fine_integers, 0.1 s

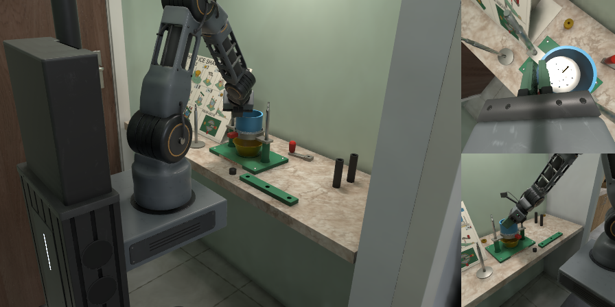R 486 211 165, 46 57 -68, 76 -65 -3, 7. Base. Camera -402 -776 591, 60 69 -40, 76 -65 2
48612,21068,16461,-23631,-10729,-10082,673,0,0,0

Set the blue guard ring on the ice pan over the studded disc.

48621,20995,15575,-23655,-10758,-10086,0,8,0,5
